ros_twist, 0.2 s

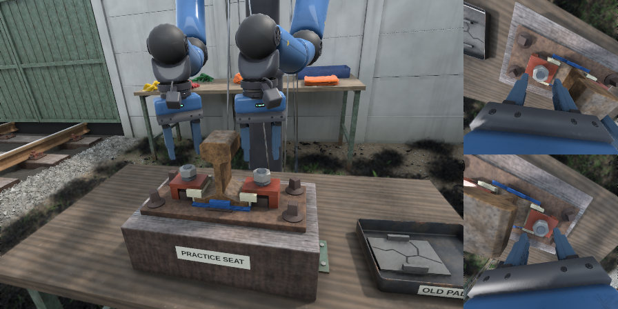R 576 -74 265, 0 0 -100, 58 -82 0, 50. L 574 101 265, 1 0 -100, 23 -97 0, 50. Base. Camera 1072 192 486, -87 -27 -40, -27 96 -7

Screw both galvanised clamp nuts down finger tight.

right_twist: {linear: {x: -0.002, y: -0.006, z: 0.198}, angular: {x: 0.00, y: -0.01, z: 0.00}}
right_gripper: {position: 0.080}
left_twist: {linear: {x: -0.001, y: 0.000, z: 0.193}, angular: {x: 0.00, y: -0.01, z: 0.00}}
left_gripper: {position: 0.080}
cmd_vel: {linear: {x: 0.000, y: 0.000}, angular: {z: 0.00}}
